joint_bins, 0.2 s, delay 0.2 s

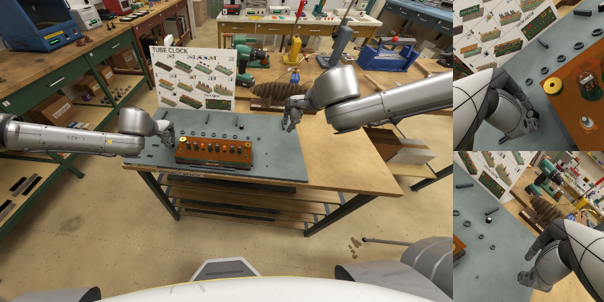R joints 110 80 -125 138 42 -52 99, 568 -262 159, 0 0 -100, 100 -1 0, 12, tips 15 31 134, 16 70 135, 7 47 80, -11 44 72. L joints 76 66 -100 122 32 -51 88, 621 199 39, 0 0 -100, -98 19 0, 5, tips 16 -35 134, 18 -65 135, 7 -47 76, -11 -44 67. Torso joints 716. Base. Head -4 50. Camera 133 -6 550, 64 -5 -77, -7 -100 0

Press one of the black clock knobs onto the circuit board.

128 128 128 128 128 128 128 28 128 128 128 128 128 128 128 128 128 128 128 128 141 131 129 147 137 114 135 0 127 127 128 127 129 128 128 128 126 128 127 126 128 128 128 128 128 128
